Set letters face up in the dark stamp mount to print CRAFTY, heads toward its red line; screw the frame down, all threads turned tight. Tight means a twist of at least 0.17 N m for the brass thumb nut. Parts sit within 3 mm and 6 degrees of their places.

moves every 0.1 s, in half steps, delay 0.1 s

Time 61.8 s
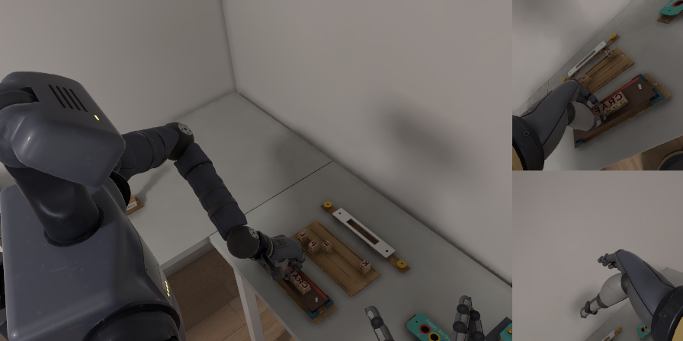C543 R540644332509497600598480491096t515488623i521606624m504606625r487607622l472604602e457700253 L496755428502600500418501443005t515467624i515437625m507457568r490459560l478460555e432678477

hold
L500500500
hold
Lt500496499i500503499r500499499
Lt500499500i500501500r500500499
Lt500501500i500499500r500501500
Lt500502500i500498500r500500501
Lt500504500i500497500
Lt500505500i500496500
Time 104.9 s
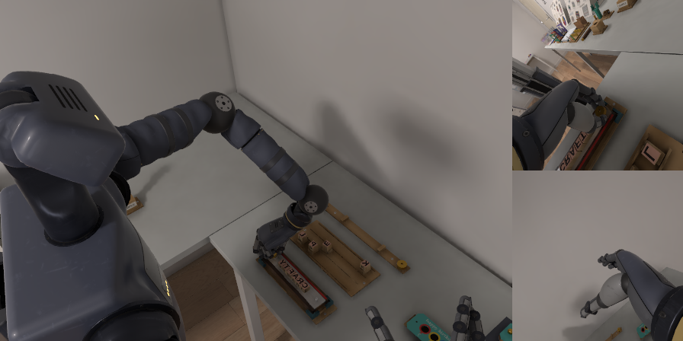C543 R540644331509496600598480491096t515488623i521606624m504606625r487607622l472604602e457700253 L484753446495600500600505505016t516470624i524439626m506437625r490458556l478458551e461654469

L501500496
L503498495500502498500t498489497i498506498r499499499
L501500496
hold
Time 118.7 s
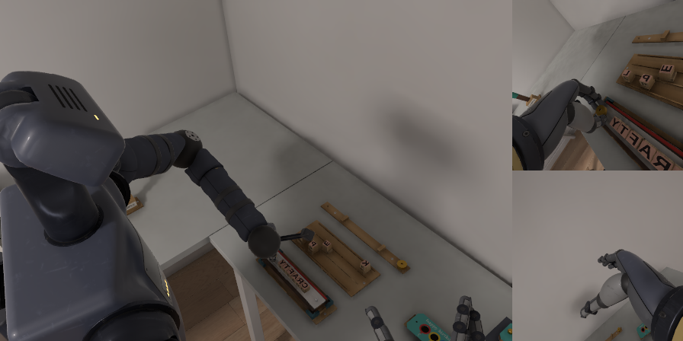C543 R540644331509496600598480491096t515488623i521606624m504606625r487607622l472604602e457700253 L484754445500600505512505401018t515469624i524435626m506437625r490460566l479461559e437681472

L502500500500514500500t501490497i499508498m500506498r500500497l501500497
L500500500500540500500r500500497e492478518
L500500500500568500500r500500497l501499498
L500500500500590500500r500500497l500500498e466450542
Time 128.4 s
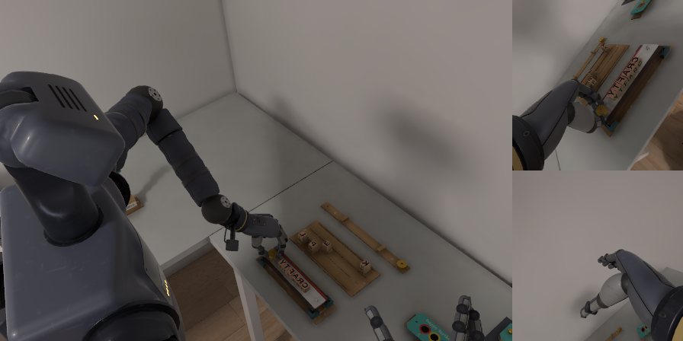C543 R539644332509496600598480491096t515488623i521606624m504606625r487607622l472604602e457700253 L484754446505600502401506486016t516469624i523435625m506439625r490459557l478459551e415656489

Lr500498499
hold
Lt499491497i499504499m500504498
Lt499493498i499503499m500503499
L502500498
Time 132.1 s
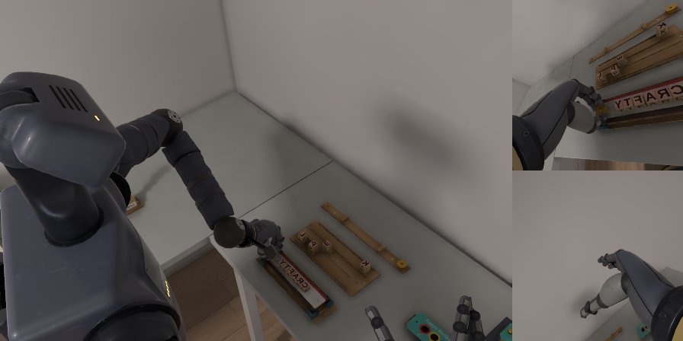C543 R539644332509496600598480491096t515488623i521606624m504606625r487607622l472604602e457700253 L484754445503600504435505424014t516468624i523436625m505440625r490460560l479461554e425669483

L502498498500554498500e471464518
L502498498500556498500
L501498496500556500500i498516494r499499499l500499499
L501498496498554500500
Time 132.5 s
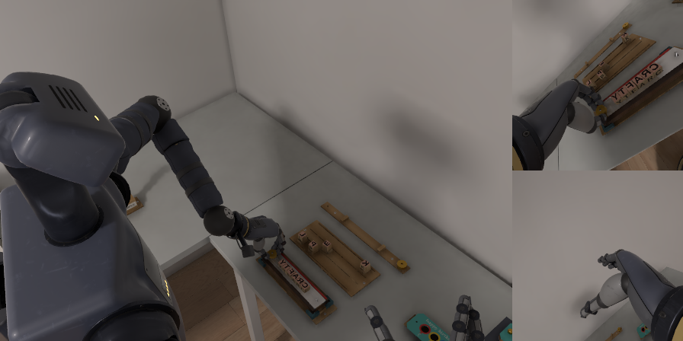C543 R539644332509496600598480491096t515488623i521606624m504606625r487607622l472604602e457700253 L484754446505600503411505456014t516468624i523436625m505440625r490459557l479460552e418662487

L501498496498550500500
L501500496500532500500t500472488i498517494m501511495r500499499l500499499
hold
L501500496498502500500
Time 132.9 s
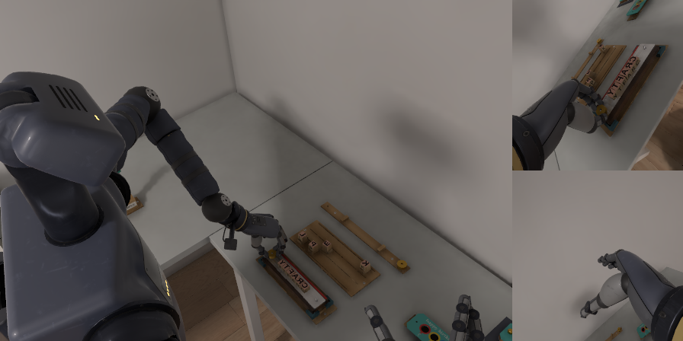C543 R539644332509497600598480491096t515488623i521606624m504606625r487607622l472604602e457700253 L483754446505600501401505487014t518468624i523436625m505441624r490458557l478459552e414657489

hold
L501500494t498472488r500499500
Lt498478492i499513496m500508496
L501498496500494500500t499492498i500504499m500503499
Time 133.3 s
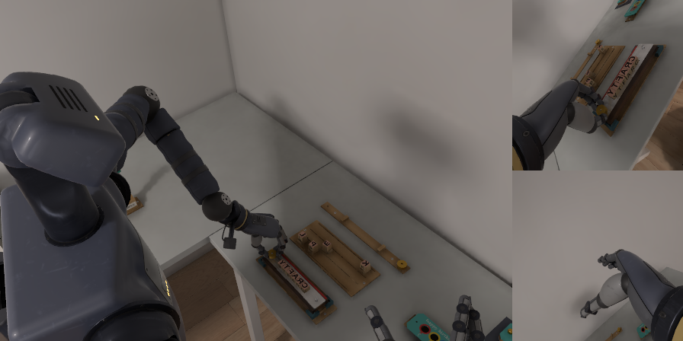C543 R539644332509497600598480491096t515488623i521606624m504606625r487607622l472604602e457700253 L484754446505600501401505488014t518468624i523436625m506441625r490458556l478458551e413657489

L502498498500482500500t500501500i500499500m500499500r500501500e510506498
L503500495500456500500t500502500i499498500m500498500
L501500496500430500500t501502500i499497500m500497500e537540484
L501500496500418500500t501503500i500495500m500496500
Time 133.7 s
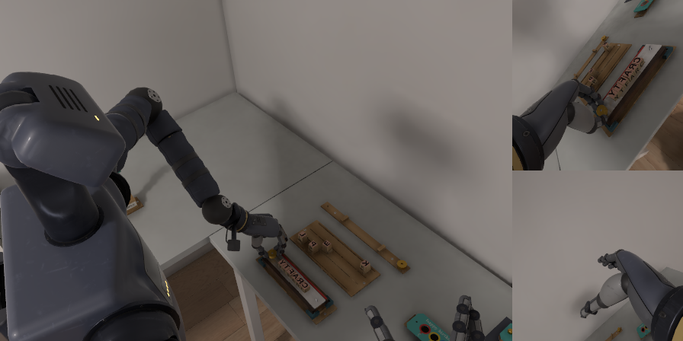C543 R539644332509497600598480491096t515488623i521606624m504606625r487607622l472604602e457700253 L484754446505600502404505473019t517471624i523435625m506439625r490458556l478458551e415659488

L502500498500416500500t500505500m500492500r500500503l500502504
L500502500500416500500t498504500m500492500r500501504l500501503e553550470
L498502500500420500500m500496500r500501507l501502506
L496500499502444502500t498501500l501500503
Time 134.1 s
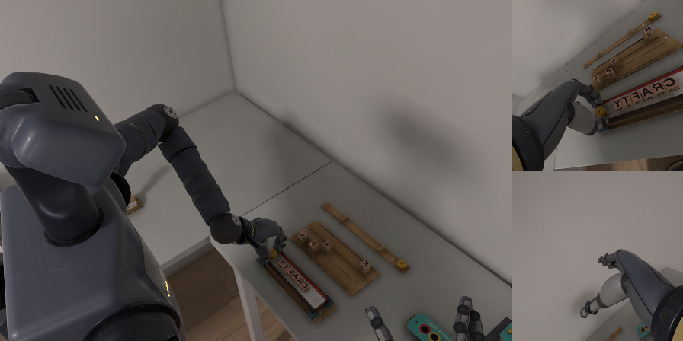C543 R540644331509496600598480491096t515488623i521606624m504606625r487607622l472604602e457700253 L484754445504600503435505424030t517475624i523430625m506431625r490459559l478460554e425669483

L496500499502472502500r500501504l500500503
Lr500500502l500500502
L498502500r500500502
hold
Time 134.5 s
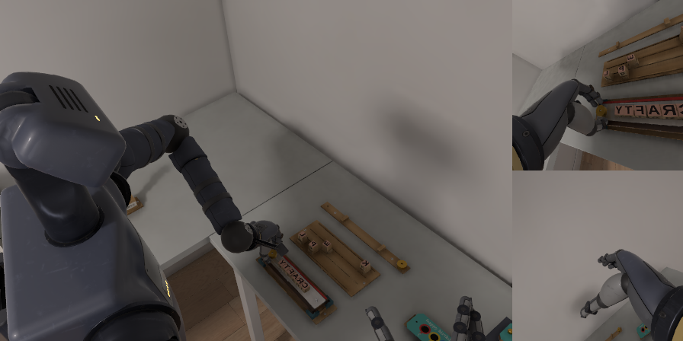C543 R540644331509496600598480491096t515488623i521606624m504606625r487607622l472604602e457700253 L484754445502600505457505410031t515476624i523430625m506430625r490460564l478460558e429674480

Ll501500501
Lt500496500i500504500m500504500l501501501
Li500505500m500505500
Lt500496500i500505500m500505500
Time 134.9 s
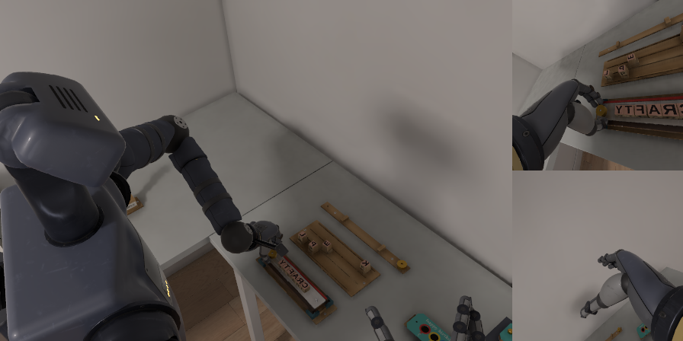C543 R540644331509496600598480491096t515488623i521606624m504606625r487607622l472604602e457700253 L483754445502600505457505410027t515475624i523432625m506432625r490460566l479461559e429674480

Lt500496500i500505500m500505500
Lt500496500i500505500m500505500
Lt499496500i500501500m500505500
Lt500501500m500502500
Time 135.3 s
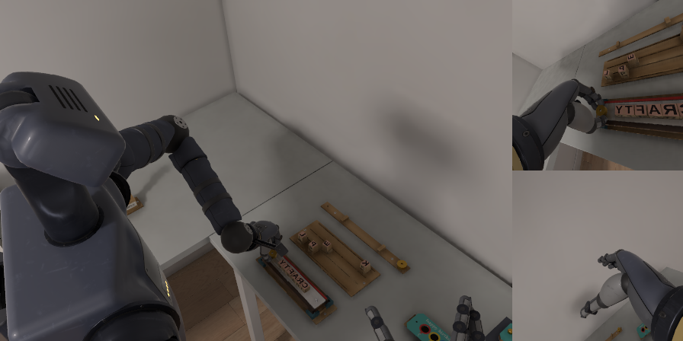C543 R540644332509496600598480491096t515488623i521606624m504606625r487607622l472604602e457700253 L483754445502600505457505410018t515471625i524436626m506438626r490460566l479461559e429674480

Lt501489497i499507498m500505498r500500499l500500499
Lt502480493i498512496m500509495r500500497l500500497
Lt502478492i498513496m500510495
L500498500500504500500t503478492r500500497l501500497
L500498500500522500500t504477492i498513496m499510496r500500497l501499497
L500498500500542500500t504479493m499509496
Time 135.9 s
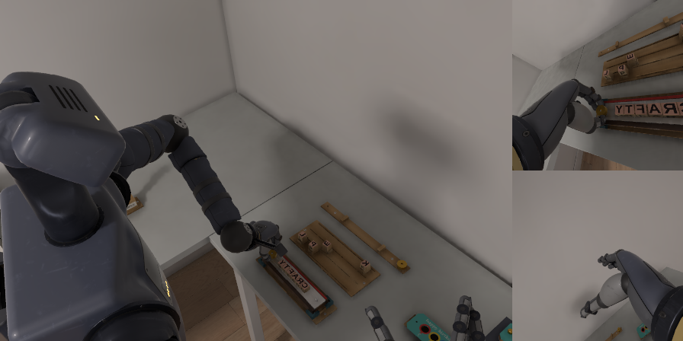C543 R540644332509496600598480491096t515488623i521606624m504606625r487607622l472604602e457700253 L483754445502600505454505411016t514469624i523437625m507440625r490460562l479461556e429674480

L500498498500552500500t503479493r500500497l500500498e474466522
L502498498500554498500r500500497l500500498
L501498496498554498500t500477491i498515495m500509496
L501498496498556500500t500474489i498517494m500510495r500499498l500499498e469466517
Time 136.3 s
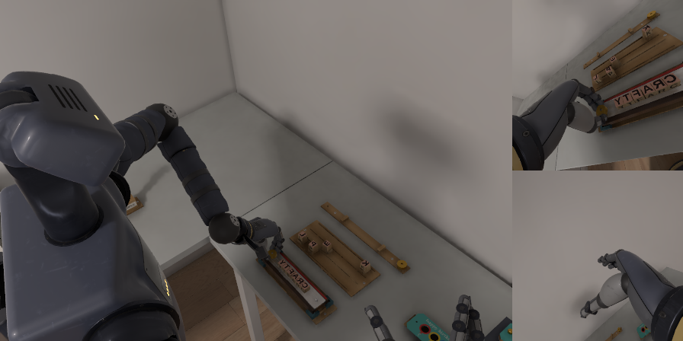C543 R539644332509497600598480491096t515488623i521606624m504606625r487607622l472604602e457700253 L483754446504600504425505434015t517468624i523436626m506441624r490460559l479460553e423668484

L503498495500556500500t501471488i498519493m499511494
L503498493500556498500t500472488l500499499
L503498493500556498500t498472488m500510495r499499499l500499499e478468511
L501498496500552500500m501510495
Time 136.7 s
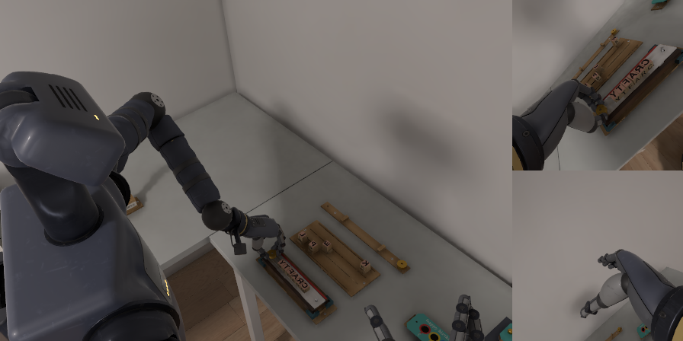C543 R539644332509497600598480491096t515488623i521606624m504606625r487607622l472604602e457700253 L483754446505600502405505469013t520467623i524436626m504442624r491459557l479459551e416661487

L503498493498534500500t495474489r499499499
hold
Lt492474489r500498499l500499500
hold
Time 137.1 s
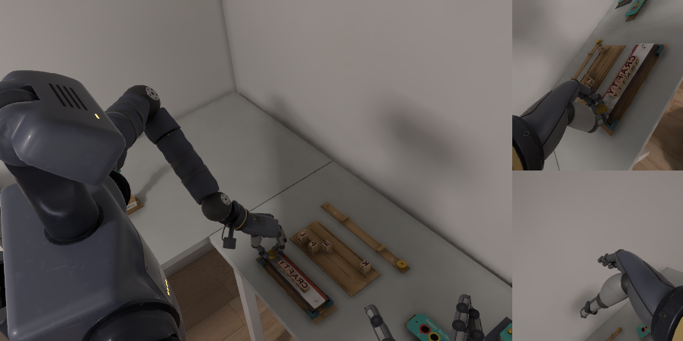C543 R539644332509497600598480491096t515488623i521606624m504606625r487607622l472604602e457700253 L483754446505600501401505488012t522467623i524436626m505443624r490458556l478458551e414656489

L502498491500500500500t494480493i498515495m500506497r500499500
L503498493500494500500t497493498i499505499m500502499r500501500l500501500
L503498495498484500500t500501500i500499500m500499500
L503498495498458500500t500502500i500498500m500498500r500501500
L503498495500432500500t500503500i500497500m500496500e534538487
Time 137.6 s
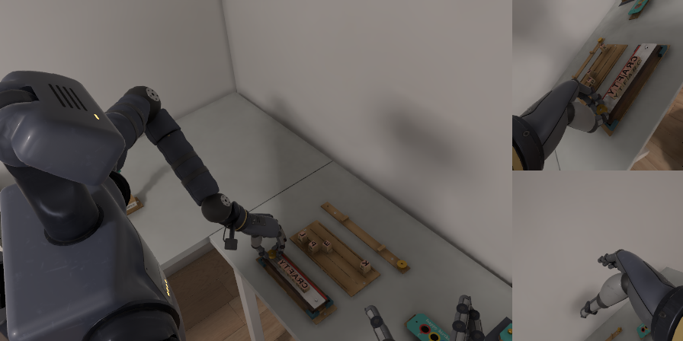C543 R539644332509497600598480491096t515488623i521606624m504606625r487607622l472604602e457700253 L483754446505600501402505482014t522468624i524435626m504443624r490458556l478459551e414657489

L501498496502420500500t500503500i500496500m500496500
L501500496502416500500t497507500i499495499m501490500r500500503l501501504e552552475
L500502498500414500500t495507500i499497499m501489500r500501503l501501503
L500502500500420500500t495504500m502492500r500501507l501501506e550548467
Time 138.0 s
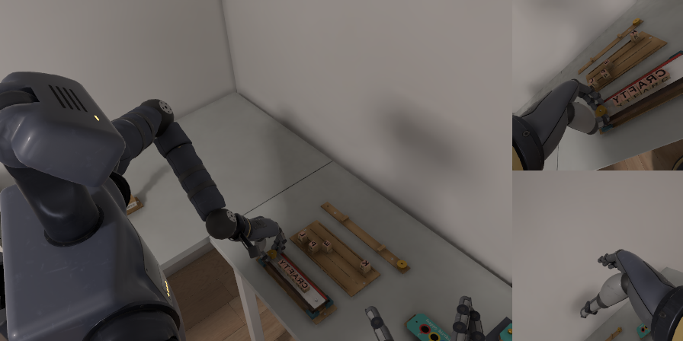C543 R540644331509496600598480491096t515488623i521606624m504606625r487607622l472604602e457700253 L484753445504600503419505441022t522472624i524432626m504438625r490458556l478459551e422666485

L496500501500446502500t496501500i500501500m501498500r500501505
L496500499502474502500i500501500l500500503
L496502501502490502500r500500502l500500502
Lr500500502
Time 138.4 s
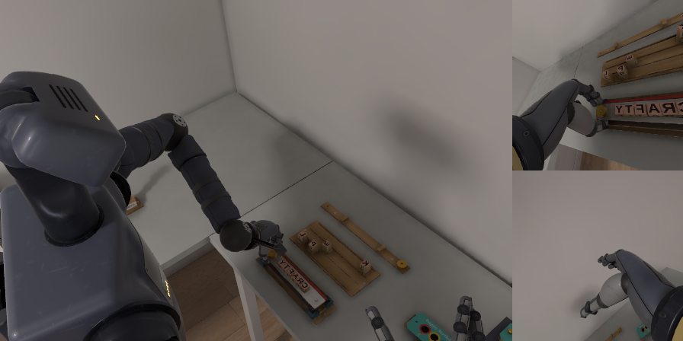C543 R540644331509496600598480491096t515488623i521606624m504606625r487607622l472604602e457700253 L483754445502600504456505410032t516477624i524430625m506429625r490459563l478460557e429673480

L500500500r500500502
Ll501500501
Lt500497500i500504500m500503500l501501501
Lm500504500
Lt500497500i500504500
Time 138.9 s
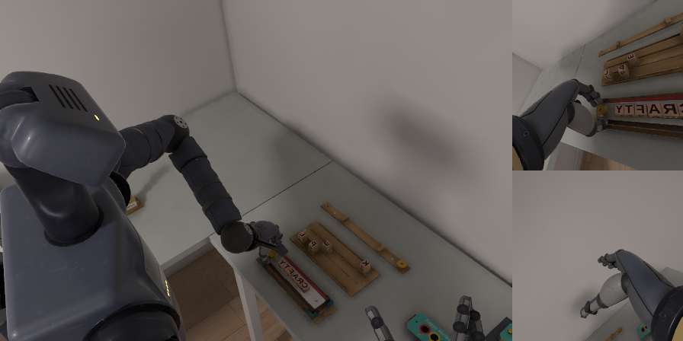C543 R540644331509496600598480491096t515488623i521606624m504606625r487607622l472604602e457700253 L483754445502600505457505410030t515476624i524431625m506430625r490460566l479461559e429674480

Lt500497500i500505500m500504500
Li500499500m500504501
Lt499497501i500499500m500504501
Lt499497500m500505500
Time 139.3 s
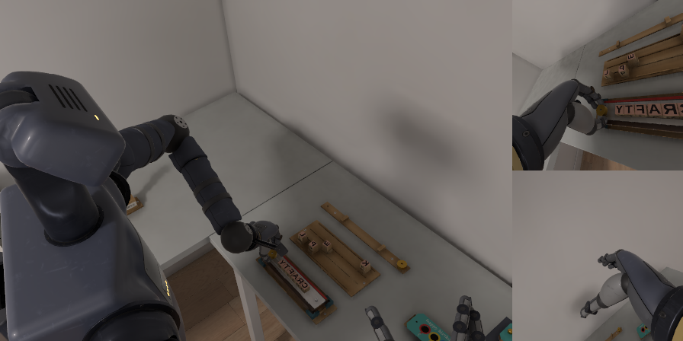C543 R540644332509496600598480491096t515488623i521606624m504606625r487607622l472604602e457700253 L483754445502600505457505410023t516473624i524434626m506435625r490460566l479461559e429674480

Lt500496500m500506500
Lt500495500m500501500
Lt500495499i500503499m500503498
Lt501484495i499509498m500508496r500500498l500499498
Lt503474490i498514496m500514493r500500497l500500497
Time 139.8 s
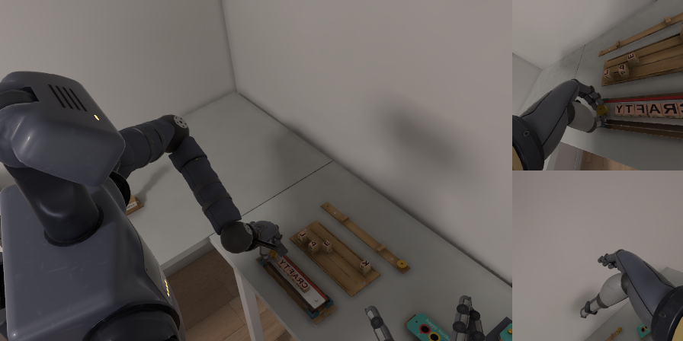C543 R539644331509496600598480491096t515488623i521606624m504606625r487607622l472604602e457700253 L483754445502600505457505410018t515469625i524434625m506438626r490460566l479461559e429674480

L500500500500504498500t502480492i498511497m500511495l501500497
L500500502500522498500t502479492i498511496m499511495r500500497l501500497
L502498502500542500500i498512497r500500497
L502498500500552500500l500500498
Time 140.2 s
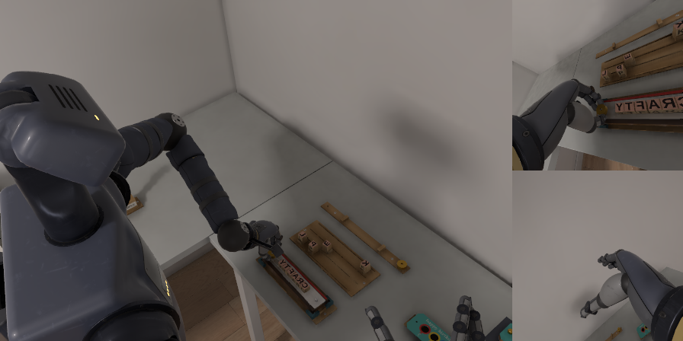C543 R540644332509496600598480491096t515488623i521606624m504606625r487607622l472604602e457700253 L483754445503600504447505415015t515468624i524435625m506441625r490460562l479461556e428673481

L504498497500554500500m500508496r500500497l500500498e472464522
L503498495500556500500t504478492i498514496m500508497l500500498
L505498495498556498500t503476490i498516494m500508496r500499497l500499498
L505498493498556498500t502473489i498518494m500509496e471466516
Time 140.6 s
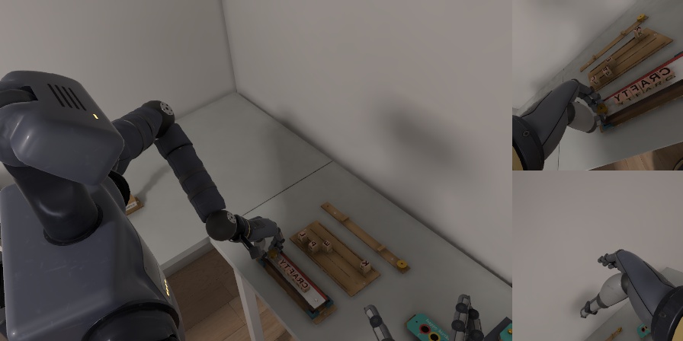C543 R539644332509497600598480491096t515488623i521606624m504606625r487607622l472604602e457700253 L483754446504600504419505442011t516466623i523434626m505445624r490460559l479461553e421666485

L505498493498556498500m500507496l500499499
L506498491498556500500i498519493m501506497r499499499l500499499
L506498491498554500500t498474488i498520493m501501500
L506498489498536498500
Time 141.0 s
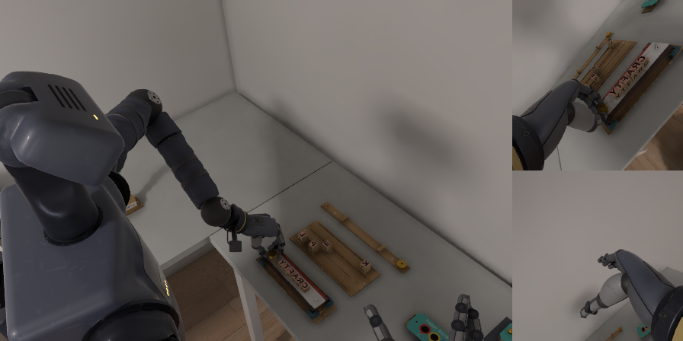C543 R539643332509497600598480491096t515488623i521606624m504606625r487607622l472604602e457700253 L483754447504600502403505477009t520466624i523433626m505450621r490459557l478459552e415659488

Lt495473488m500497502r500499499l500499499
hold
Lt494473488r500499499
Lt497479492i499516495
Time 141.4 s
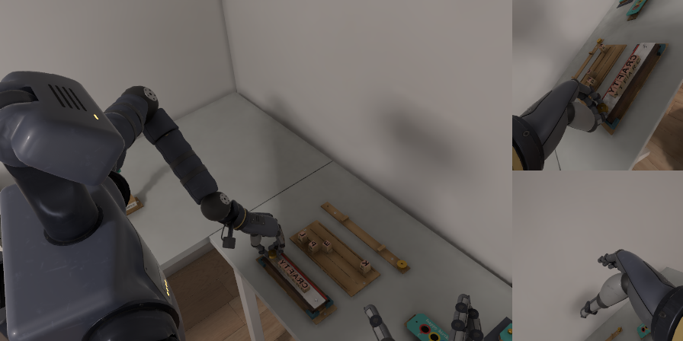C543 R539643332509497600598480491096t515488623i521606624m504606625r487607622l472604602e457700253 L483754447505600501401505487009t520466624i523433626m505451621r490458556l478458551e413657489

Lt498493498i500505499m500499501
Lt501501500i500499500m500499500
Lt501502500i500498500m500497500
L504500489t500503500i500497500m500495501r500501500
Lt500504500i500496500m500494501
L504498489500502500500t497514500i500490499m501481503r500501502l500501501
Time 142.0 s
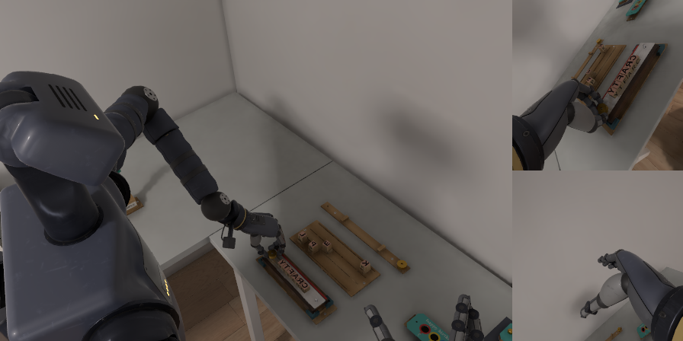C543 R539644332509497600598480491096t515488623i521606624m504606625r487607622l472604602e457700253 L483754447505600501401505488012t520468624i523431626m505451620r490458556l478458551e413657489

Lt495518501i500492500m501471505r500501506l501502505
Lt495515501i500497500m502468506r500501505l500502504
Lt497504500m503466506l501502506
Li500503500m502487502r500500502
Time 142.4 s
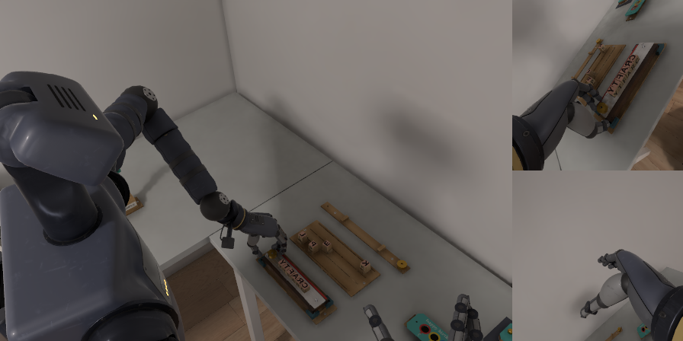C543 R539643332509497600598480491096t515488623i521606624m504606625r487607622l472604602e457700253 L482754447505600501401505488035t517481624i523422626m505440620r490459560l478460554e413657489

Lt500498500m500503500r500500502l501500504
Lm499509500r500500502l500500502
L498494500m499508500r500500502e506492501
L500484500t500499500r500500502
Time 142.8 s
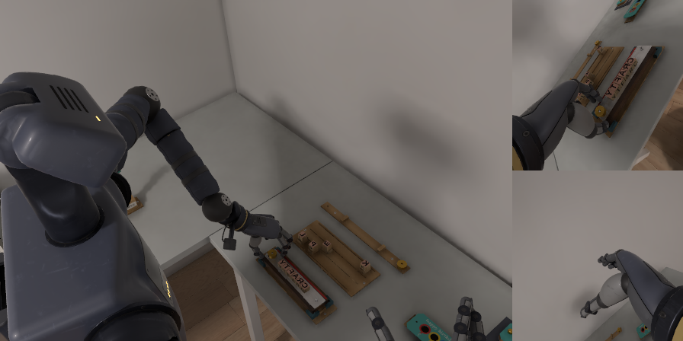C543 R540644331509496600598480491096t515488623i521606624m504606625r487607622l472604602e457700253 L484754445505600501401505489045t515483624i523425626m507421625r490459563l479461559e413657489

L502472500r500500502
L506468499
L534468495r500500501
L566474492500496500500
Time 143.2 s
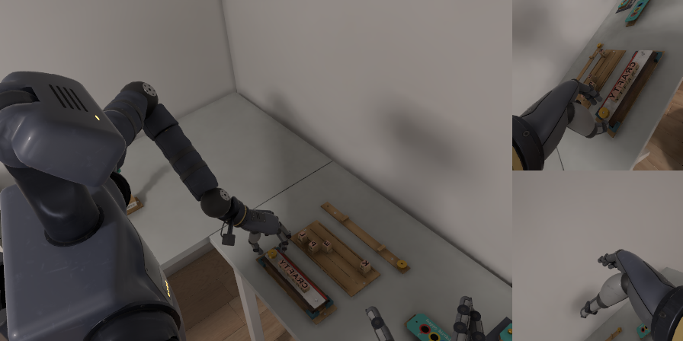C543 R540644331509496600598480491096t515488623i521606624m504606625r487607622l472604602e457700253 L484749445505600501401505488042t515482624i523425626m506425625r490460565l478461559e413653489

L592484489500492500500e581500489
L601492487500486500500e598504479
L605496486500482500500e597508473
L603498486500482500500e593512466
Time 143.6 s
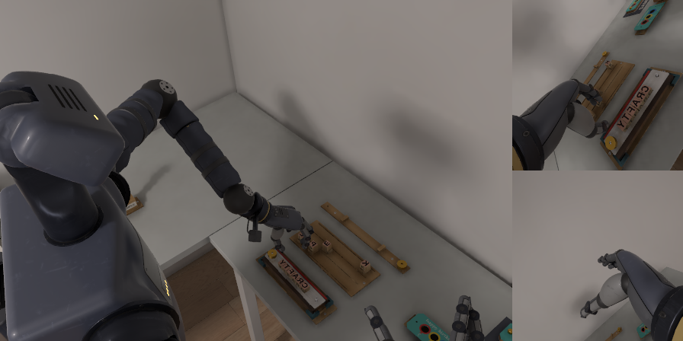C543 R540644332509496600598480491096t515488623i521606624m504606625r487607622l472604602e457700253 L501745443505600501402505483042t515482624i523425626m506425625r490460566l478461559e428653487

L601500487500482500500e590510461
L601498487500480500500e587510455
L603500486500480500500e581512450
L603500486502482498500e575512447
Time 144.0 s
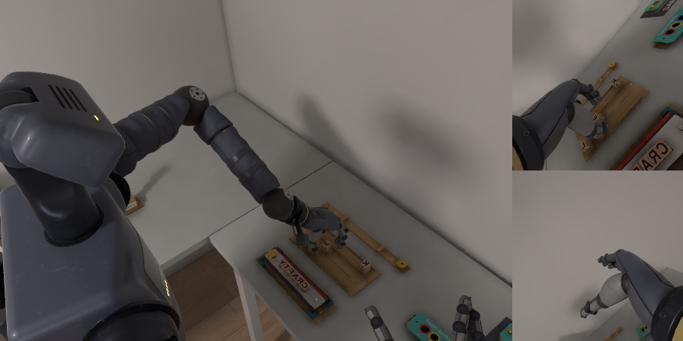C543 R539644332509497600598480491096t515488623i521606624m504606625r487607622l472604602e457700253 L523745440504600501405504469042t515482624i523425626m506425625r490460566l478461559e448655479

L603500486502482498500e575514439
L601500487500482500500e572514434
L601506487500484500500e570522424
L598516488502486500500e562526417
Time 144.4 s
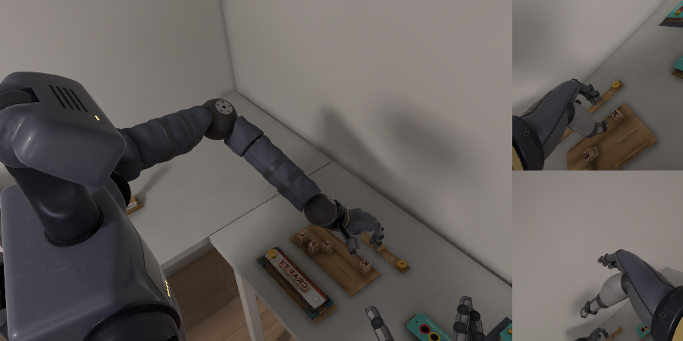C543 R540644331509496600598480491096t515488623i521606624m504606625r487607622l472604602e457700253 L546745437504600502410504456042t515482624i523425626m506425625r490460566l478461559e464658466

L582530491502490498500e552532417
L564536493
L542532495
L524520499
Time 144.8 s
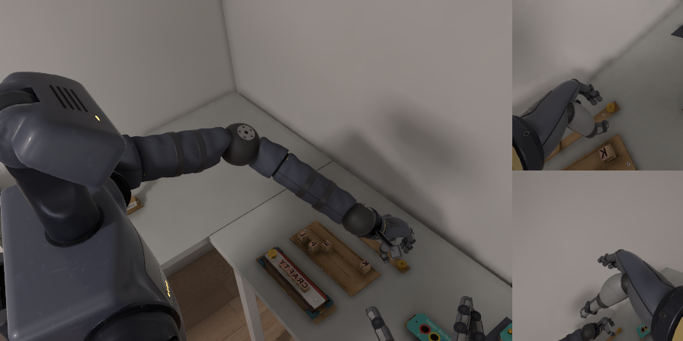C543 R540644331509497600598480491096t515488623i521606624m504606625r487607622l472604602e457700253 L564750434504600502414505450042t515482624i523425626m506425625r490460566l478461559e475664448

L511510502
L502506502
L498502502500500500500
hold
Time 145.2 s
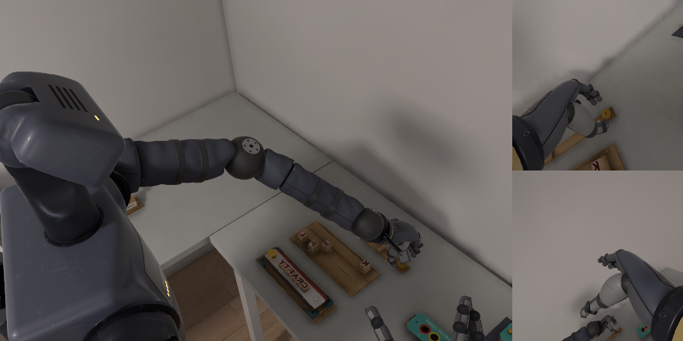C543 R540644331509496600598480491096t515488623i521606624m504606625r487607622l472604602e457700253 L568753434505600502414505450042t515482624i523425626m506425625r490460566l478461559e477667443

hold
L500500500
L500502500
L500510500
L500520500
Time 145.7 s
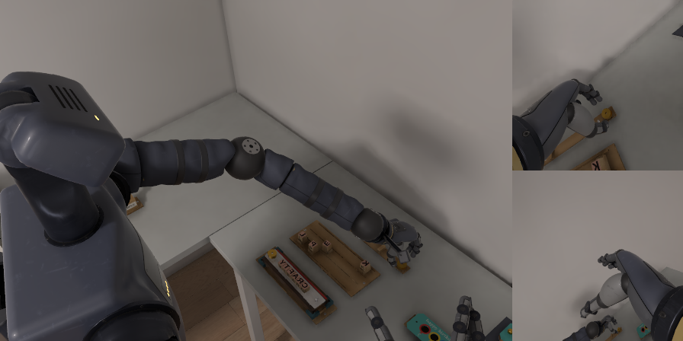C543 R540644331509496600598480491096t515488623i521606624m504606625r487607622l472604602e457700253 L567754434504600502414505450042t515482624i523425626m506425625r490460566l478461559e477667443

L500526500
L500528500502500500500
L502520500
L500512500
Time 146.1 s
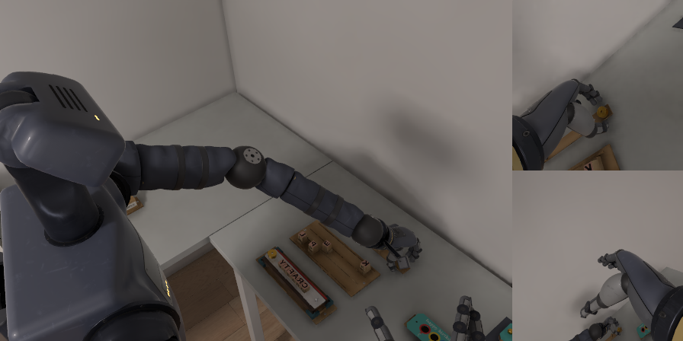C543 R540644331509496600598480491096t515488623i521606624m504606625r487607622l472604602e457700253 L568759434505600503414505450042t515482624i523425626m506425625r490460566l478461559e477671440

L500506500
hold
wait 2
Lt500496500i500507499m500505500
hold
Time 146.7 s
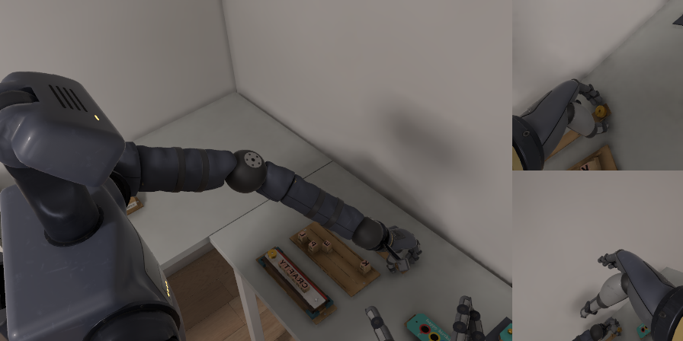C543 R540644331509496600598480491096t515488623i521606624m504606625r487607622l472604602e457700253 L568760434505600503414506450042t515482624i523425626m506425625r490460566l478461559e477672438

Lt500496500i500506500m500505500
Lt500496500i500504500m500505500
Li500504500m500505500
Lt499496500i500505500m500505500
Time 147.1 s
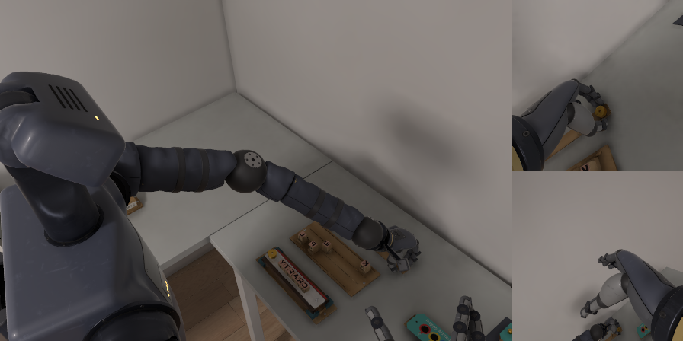C543 R540644331509496600598480491096t515488623i521606624m504606625r487607622l472604602e457700253 L568760434505600503414506450031t516477624i523432625m506431625r490460566l478461559e477672438

Lt499496500i500505500m500505500
Lt500496500i500505500m500505500
Lt500496500i500505500m500505500
Lt500501500i500501500m500505500
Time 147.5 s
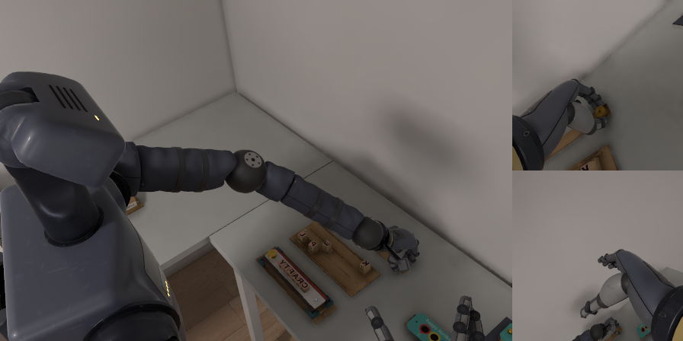C543 R540644331509496600598480491096t515488623i521606624m504606625r487607622l472604602e457700253 L568760434505600503414506450021t515473624i524437625m506437625r490460566l478461559e477672438

Lt500499500i500501500m500501500
Lt501494499i499503499m500502499
Lt501490498i499505498m500503498r500500497l501499498
hold
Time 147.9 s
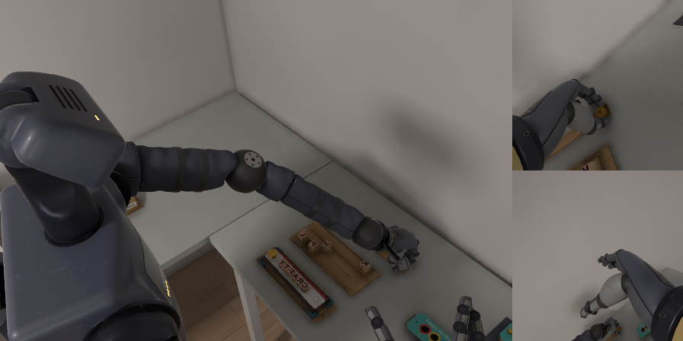C543 R540644331509496600598480491096t515488623i521606624m504606625r487607622l472604602e457700253 L568760434505600503414506450019t515473625i524439626m506439626r490460566l478461559e477672438

L498496500t501490498i500506499m500504499r500500497l501499497
L500488500m500504499r500500497
L500476500l500500498
L500466500r500500497l500500498
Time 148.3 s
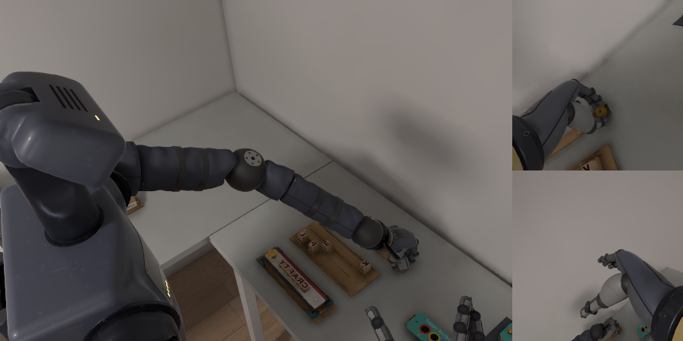C543 R540644331509496600598480491096t515488623i521606624m504606625r487607622l472604602e457700253 L568759434505600503414506450017t515472624i524439626m506440626r490460562l479460556e477672439

L487458495
L462452484500498500500i498506498r500499497l500499498e486458558
L435462473500492500500e482462559
L417482464498484500500t501489497m499505497r500499498l500499498e481480545
